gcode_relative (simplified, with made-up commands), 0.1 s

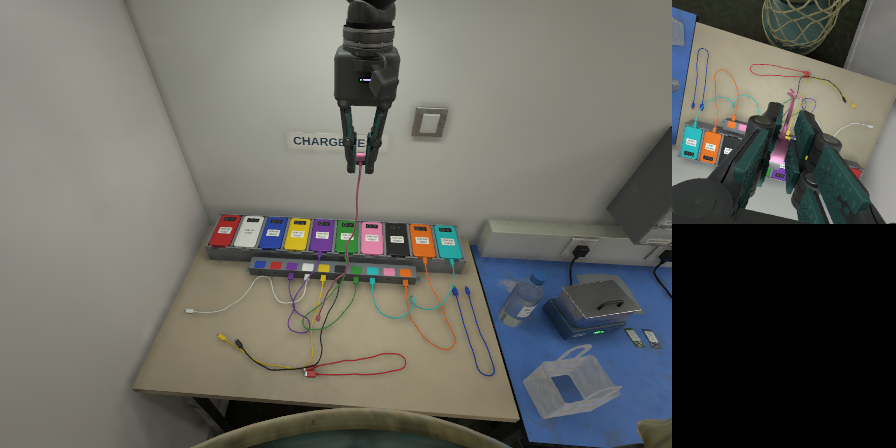R 545 -136 1397, -11 3 -99, 27 96 0, 14. Base. Camera 130 -15 1676, 70 -14 -70, -19 -98 0

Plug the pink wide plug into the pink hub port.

G91 G1 X-12.2 Y-19.2 Z-0.4 A0.1 B0.3 C3.0 S0.0
